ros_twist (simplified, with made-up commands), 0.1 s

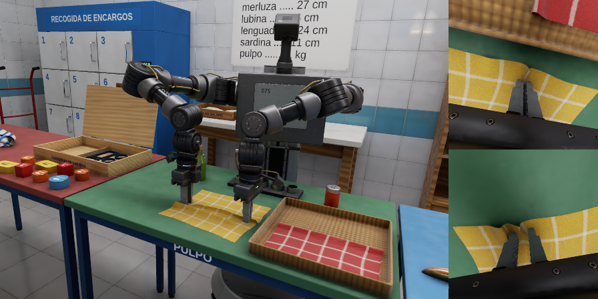R 453 -283 13, 0 1 -100, -96 28 1, 18. L 517 -70 13, -1 0 -100, 96 -29 0, 3. Base. Camera 1391 7 466, -95 -17 -26, -19 98 4

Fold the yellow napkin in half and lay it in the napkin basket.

right_twist: {linear: {x: 0.012, y: 0.004, z: 0.051}, angular: {x: 0.00, y: 0.00, z: 0.00}}
right_gripper: {position: 0.018}
left_twist: {linear: {x: 0.000, y: 0.000, z: 0.000}, angular: {x: 0.00, y: 0.00, z: 0.00}}
left_gripper: {position: 0.006}
cmd_vel: {linear: {x: 0.000, y: 0.000}, angular: {z: 0.00}}
